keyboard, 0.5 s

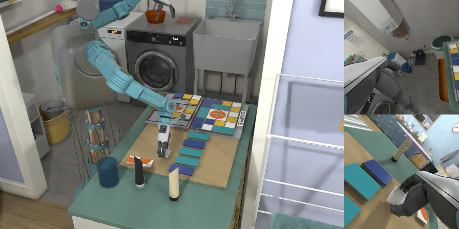R -47 1018 1316, -1 100 -1, -26 -1 -97, 49, tips 15 15 124, 21 78 126, 4 79 125. L -50 587 2111, 0 100 0, -89 0 -45, 96, tips 15 12 123, 21 -106 124, 4 -106 125. Base. Camera 1084, -1 52 85, 100 1 0

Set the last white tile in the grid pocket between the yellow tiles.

R> d42 r2 w130 k1 q23 j1 x15
